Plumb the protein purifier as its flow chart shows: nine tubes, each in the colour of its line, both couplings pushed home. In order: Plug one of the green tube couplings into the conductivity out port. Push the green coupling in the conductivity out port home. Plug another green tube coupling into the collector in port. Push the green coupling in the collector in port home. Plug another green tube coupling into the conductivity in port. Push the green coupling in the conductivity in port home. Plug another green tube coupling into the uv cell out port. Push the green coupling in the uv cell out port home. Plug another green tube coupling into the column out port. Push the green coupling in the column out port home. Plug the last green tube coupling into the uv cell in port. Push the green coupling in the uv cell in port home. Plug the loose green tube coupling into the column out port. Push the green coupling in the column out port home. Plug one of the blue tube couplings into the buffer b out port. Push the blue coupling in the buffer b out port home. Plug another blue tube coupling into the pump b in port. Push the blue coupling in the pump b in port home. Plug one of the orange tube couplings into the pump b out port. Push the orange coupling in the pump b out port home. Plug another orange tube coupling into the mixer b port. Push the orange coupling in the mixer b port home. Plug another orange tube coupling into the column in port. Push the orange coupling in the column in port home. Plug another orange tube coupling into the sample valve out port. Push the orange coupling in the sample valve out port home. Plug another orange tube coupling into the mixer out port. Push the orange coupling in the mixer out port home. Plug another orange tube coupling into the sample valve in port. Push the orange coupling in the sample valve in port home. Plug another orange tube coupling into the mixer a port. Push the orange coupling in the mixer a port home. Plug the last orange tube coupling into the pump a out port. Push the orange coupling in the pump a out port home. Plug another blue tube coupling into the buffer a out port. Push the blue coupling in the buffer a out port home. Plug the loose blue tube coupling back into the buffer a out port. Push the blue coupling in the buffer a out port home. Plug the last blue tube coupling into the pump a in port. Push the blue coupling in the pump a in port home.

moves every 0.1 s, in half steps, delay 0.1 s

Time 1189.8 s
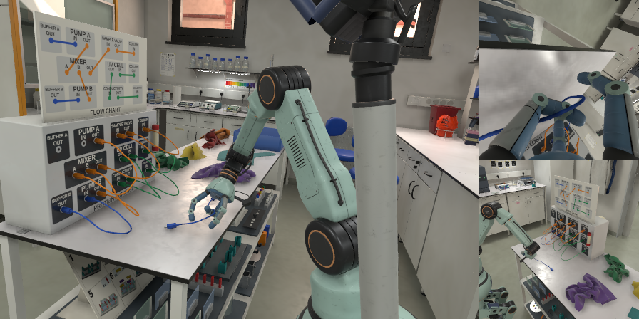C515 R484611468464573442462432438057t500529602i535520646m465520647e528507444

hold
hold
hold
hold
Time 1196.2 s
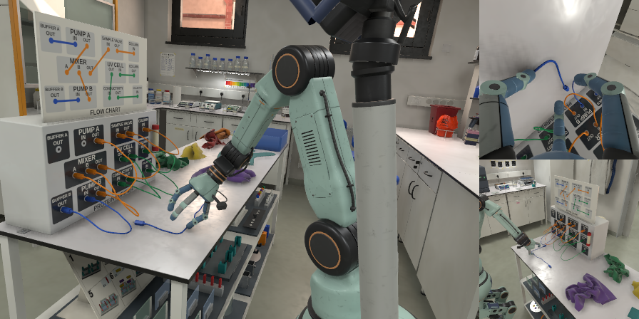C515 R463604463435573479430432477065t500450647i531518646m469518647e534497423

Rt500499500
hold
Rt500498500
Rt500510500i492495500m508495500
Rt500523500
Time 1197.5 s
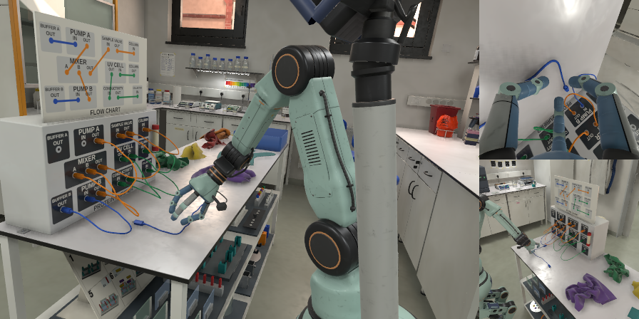C515 R463604463435573479431432477037t500473647i523513646m477513647e534497423

Rt500518500
Rt500528491
Rt500534479
Rt500533469
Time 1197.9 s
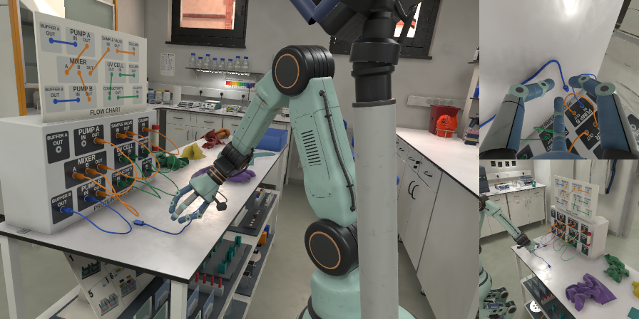C515 R463604463435573479431432477026t500489645i523513646m477513647e534497423

Rt500526472
Rt500517479
Rt500508488
Rt500503492
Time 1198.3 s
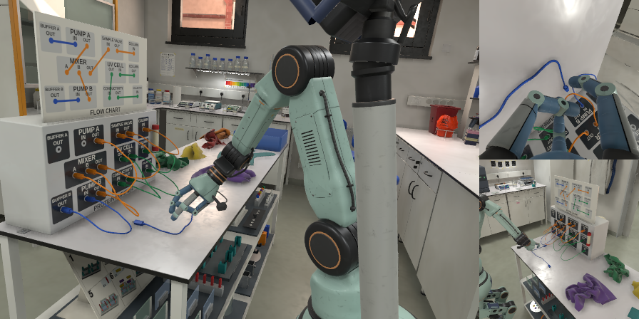C515 R463604463435573479431432477036t500526611i523513646m477513647e534497423

hold
Rt500500496
Rt500499497
hold
R499500499500502500500
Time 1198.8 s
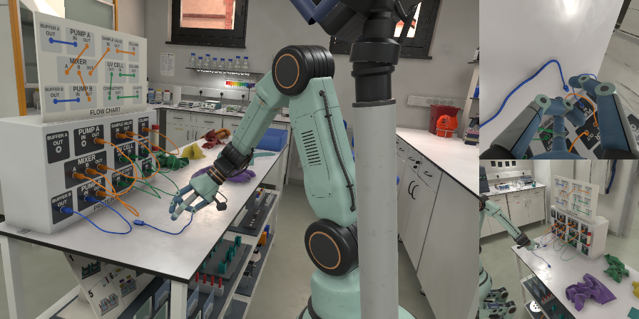C515 R463604463435573479431432477038t500528601i523513646m477513647e534497423

R489504497500512500500
R476508496500524500500
R468510493500538500500
R466510494501548499500t500500501
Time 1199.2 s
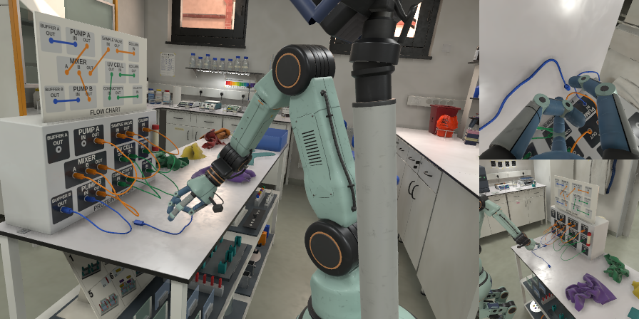C515 R459605463433573488428432487037t500528600i523513646m477513647e534496420

R468512493501550499500
R469512494500550500500t500501502
R470512496500542500500
R476512496501528499500
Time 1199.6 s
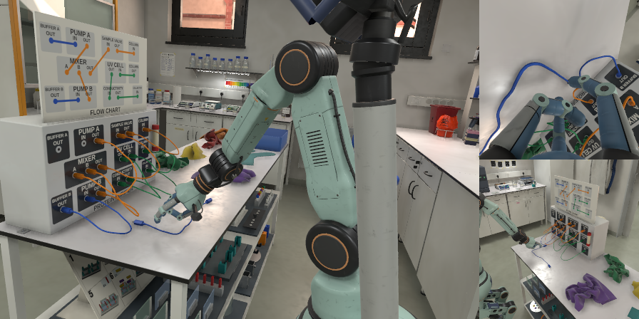C515 R452607462433573512428432513038t500528602i523513646m477513647e534495416

R479510496501516499500
R480508497500506500500
R487506499
hold
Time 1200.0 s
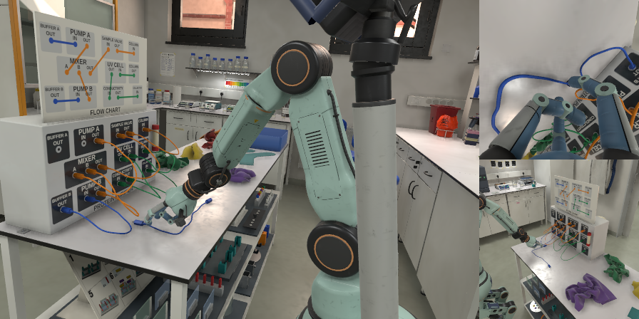C515 R447609462435573519430432521038t500529603i523513646m477513647e532496417

hold
hold
R486506506
R474512511
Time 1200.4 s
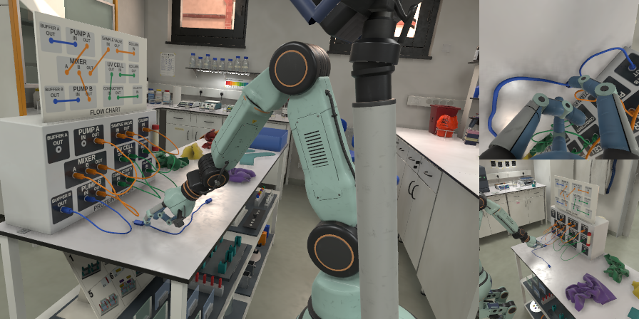C515 R447610462435573519430432520038t500529603i523513646m477513647e532496417

R472514511500498500500
R474510508
R482506504
R487502504
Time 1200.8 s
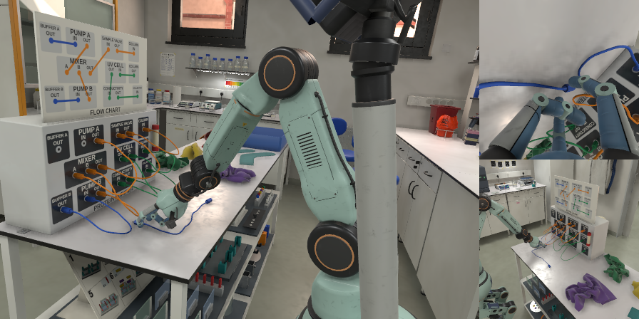C515 R441612464434573518429432520038t500529603i523513646m477513647e527499420

hold
hold
hold
R497502500500504500500
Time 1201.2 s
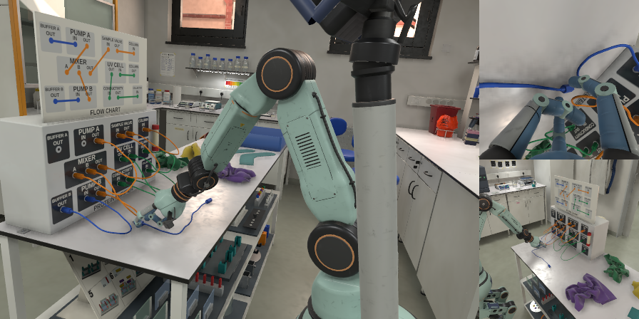C515 R440612464434573518430432520038t500529603i523513646m477513647e526500420

R493506501500506500500
R492506500500508500500
R492506500500508500500
hold
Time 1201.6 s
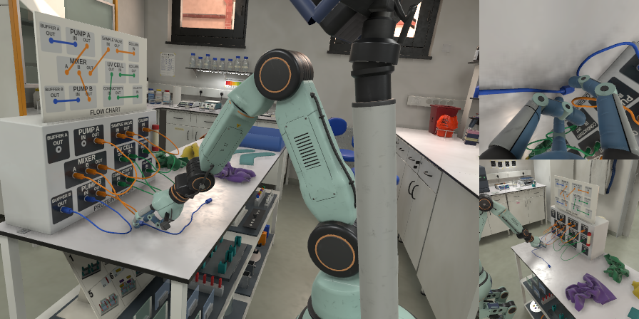C515 R439613464435573521431432523038t500529603i523513646m477513647e524500420

hold
hold
R497498503500492500500
R494498506500484500500
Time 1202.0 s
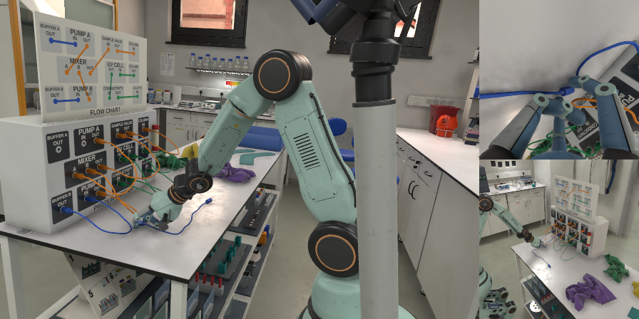C515 R438614464435573522431432523038t500529603i523513646m477513647e524500420

R497498506500488500500
hold
hold
hold
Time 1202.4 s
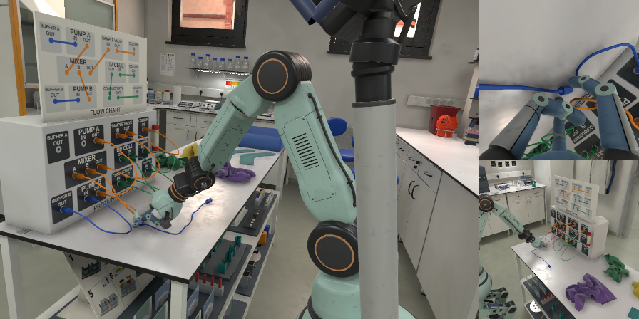C515 R438613465434573517429432519038t500529603i523513646m477513647e524501422

Ri491495501m508496500
Ri482490494m518490494
Ri481489492m519489492
Ri480488487m519489490
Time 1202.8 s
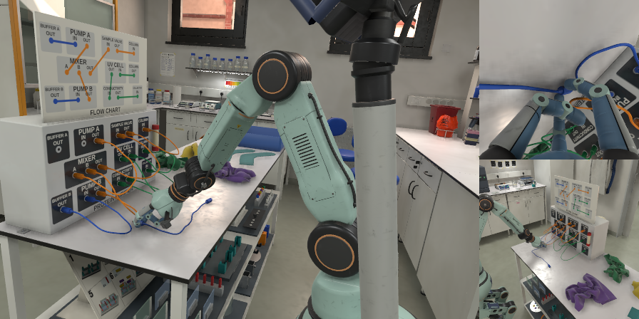C515 R438613465434573517429432519023t500529603i513508645m487507645e524501422

Ri480489486m520490487
Ri480491486m521491487
Ri480494488
Ri481496489
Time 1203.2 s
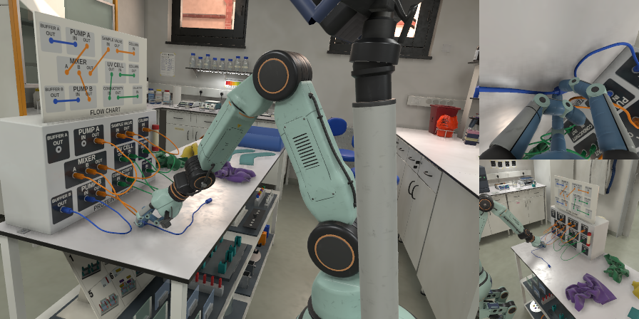C515 R437613465434573518430431518019t500529603i511502642m487503644e524501422

hold
hold
R524494490499506499500
R547478479499510499500
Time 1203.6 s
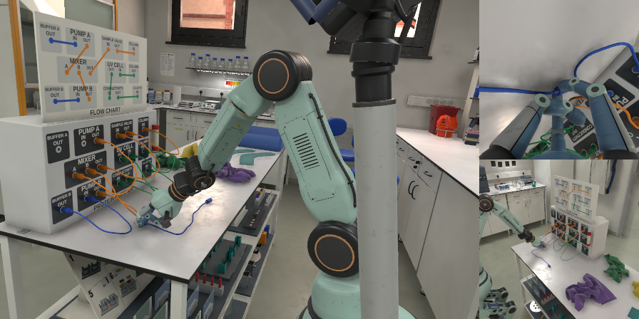C515 R438613465434573518430432519019t500529603i511502642m488503644e524501422

R561452465501508501500
R561434457501502501500
R551426452500496503500
R536428454500494503500
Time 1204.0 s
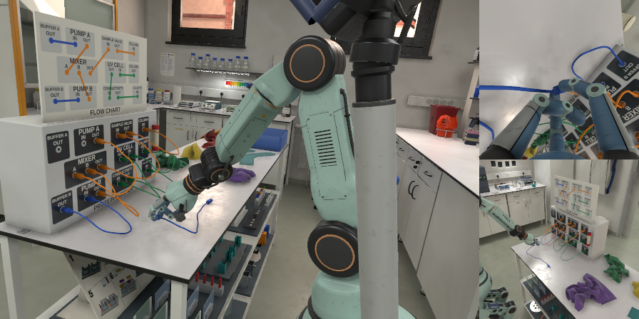C515 R452599456433572520431430521019t500529603i511501642m488499643e543492409

R524434456500490503500
R519434456500486503500
R514428449500480503500
R512420438501474504500
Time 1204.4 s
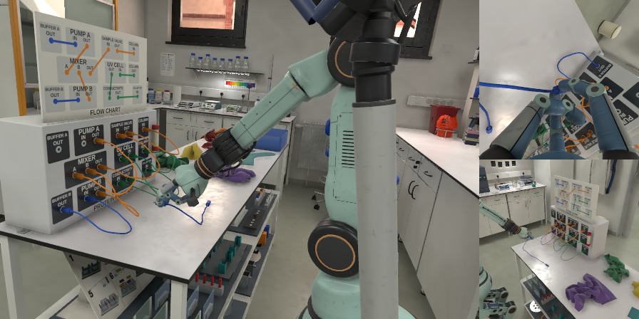C515 R456586447430570515432429515019t500529603i511501642m488499643e556490401

R509420429500468506500
R506420424500460506500
R500428424497454506500
R496436428497452506500
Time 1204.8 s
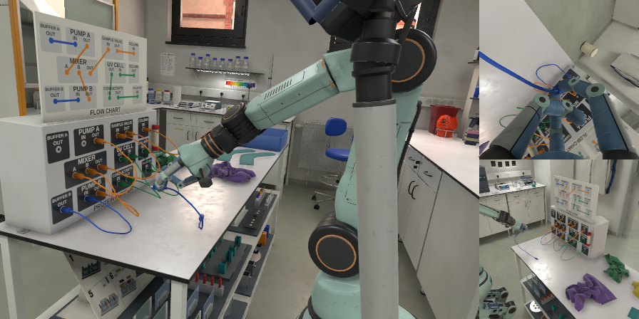C515 R458569431426567498433426497019t500529603i511501642m488498643e571491393

R493442431497450506500
R493450433496448507500
R492458438496448507500
R489464443496450507500
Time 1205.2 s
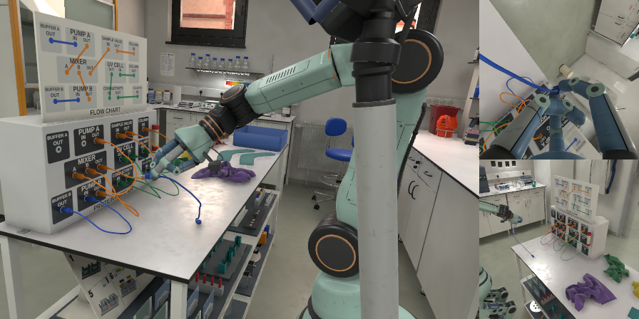C515 R457556414430564467443423472019t500529603i511501642m488498643e572491392

R489468449494454506500
R490474456496458504500
R493482467497466503500
R494488477497476503500
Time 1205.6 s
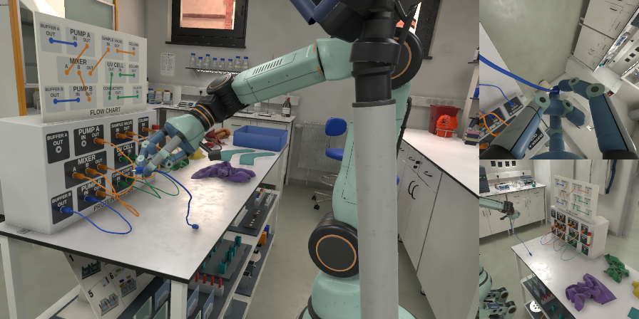C515 R456551404441561448454421459019t500529603i511501642m488498643e567490395

hold
R499498496499496501500
hold
R500500500
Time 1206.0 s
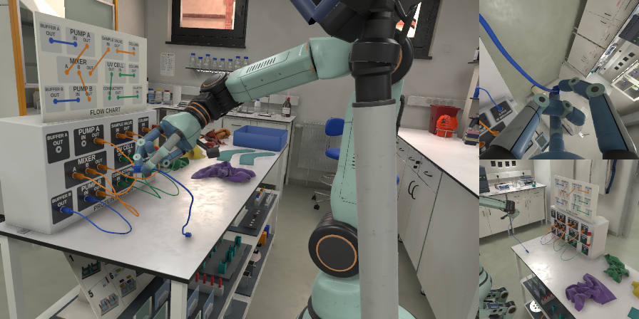C515 R456550402444560443458420456019t500529603i511501642m488498643e564490397

hold
hold
R476500490
R449500486500504500500
R422502501500518497500
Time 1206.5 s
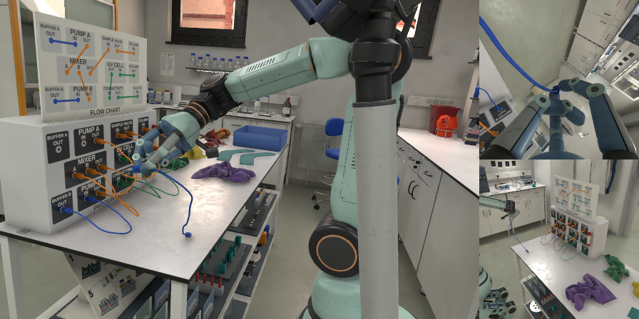C515 R454550401444560443458420457019t500529603i511501642m488498643e563490398

R408502524501532496500
R408502543504540496500
R418502556504546496500
R432502559504546496500
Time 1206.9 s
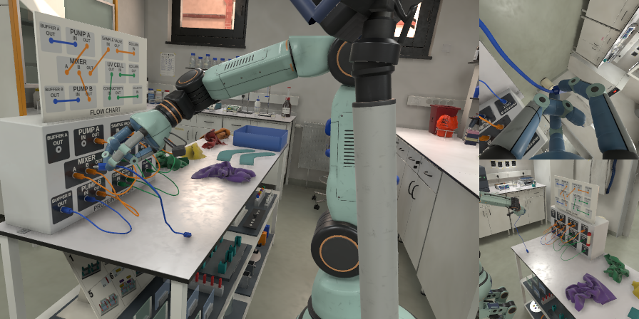C515 R436550406436563455448422465019t500529603i511501642m488498643e554490404

R437504559504548496500
R439504560503548494500
R443502559503544494500
R447504561503542497500
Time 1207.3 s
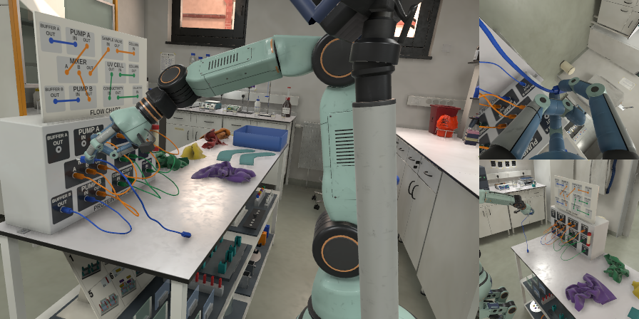C515 R421551419428567480436425483019t500529603i511501642m488498643e547491407

R450504563503542497500
R449506570501542496500
R449508576501538496500
R446512579500532497500
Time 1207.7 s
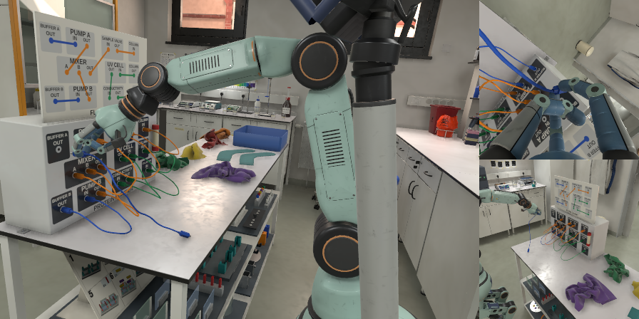C515 R410552433428570502431428503019t500529603i511501642m488498643e537494410

R446514570501524499500
R450514549
R459512529
R479506513499502501500
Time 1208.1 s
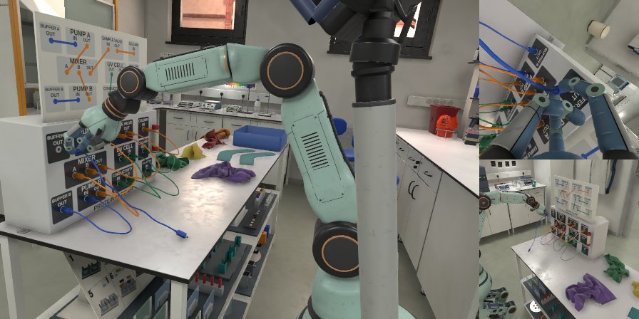C515 R399555448431571514430430514019t500529603i511501642m488498643e524499414

hold
hold
R500500500501500501500
hold
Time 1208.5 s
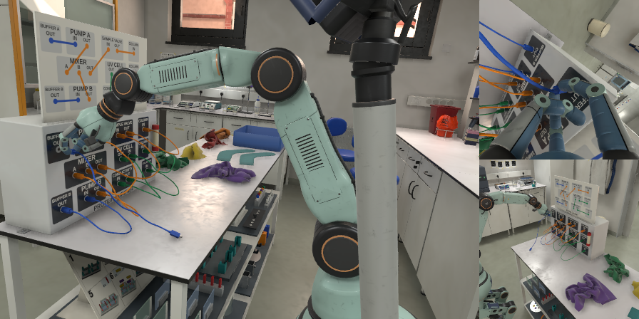C515 R396556449431571514431430515019t500529603i511501642m488498643e521501415

hold
hold
hold
hold
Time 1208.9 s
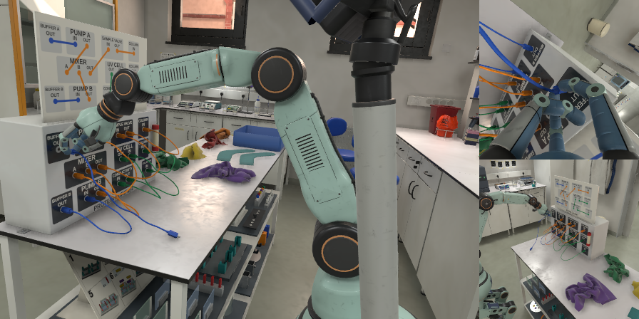C515 R396556449431571514431429515019t500529603i511501642m488498643e521500415

hold
R497500503500498500500
R496498504
R493498504500496500500
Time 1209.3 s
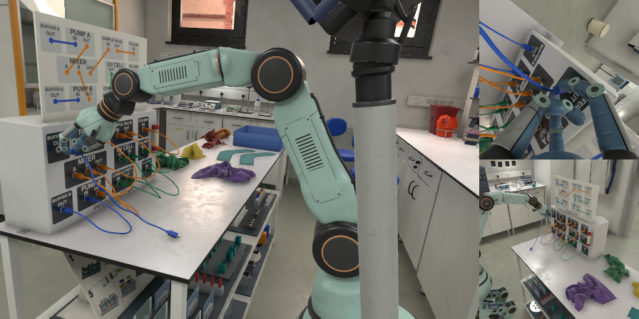C515 R395556450431571514431429514019t500529603i511501642m488498643e521501415

R494498503501496501500
hold
R499500501
R491500503
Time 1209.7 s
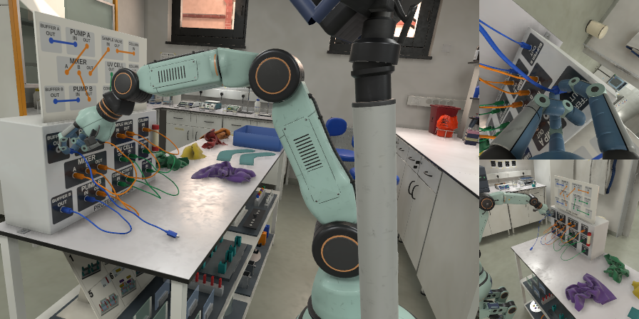C515 R395556450430570513431429513019t500529603i511501642m488498643e520501416

R484500504
R483500506
R483500506
hold
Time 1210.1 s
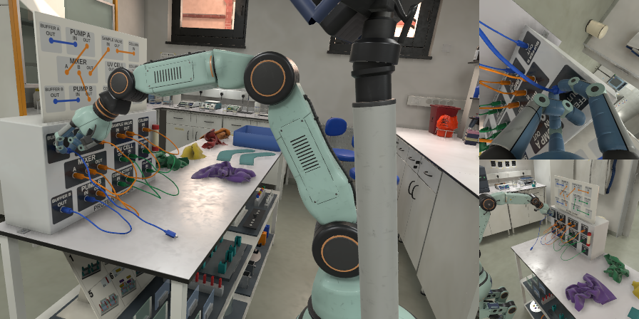C515 R392556451430570513431429513019t500529603i511500642m488496642e518502416

R494500503500500500500
hold
hold
hold
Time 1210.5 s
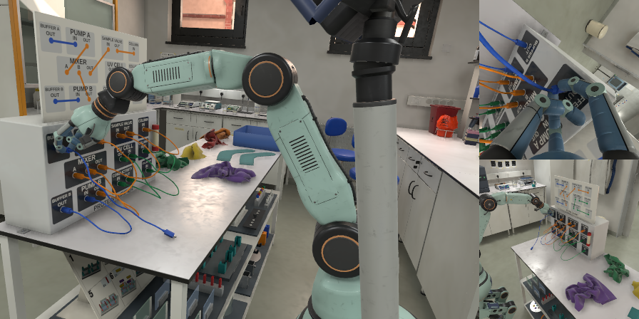C515 R391555451430570513431429512019t500529603i512500641m489495641e517503417

hold
hold
hold
hold
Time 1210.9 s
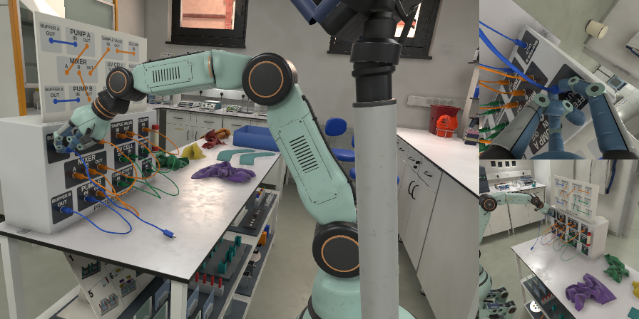C515 R391556451430570513431429512019t500529603i512500641m489494641e517503417

hold
hold
hold
hold
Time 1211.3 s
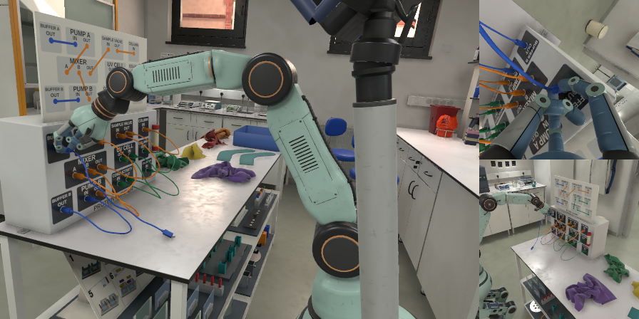C515 R391556451430570513431429512019t500529603i512500642m490494641e517503417

hold
hold
R491502506
R486500508
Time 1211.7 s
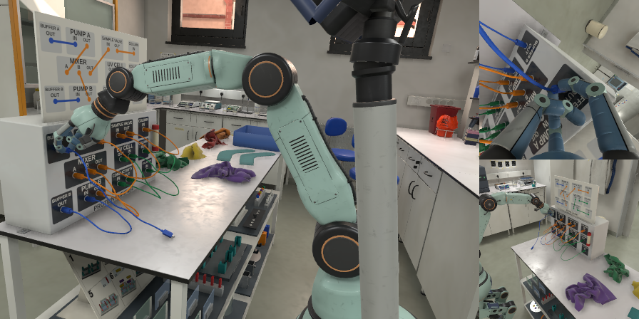C515 R391555451430570513431429512019t500529603i512500642m489494641e517503417

R486502508501500501500
R486502508
hold
R493504504
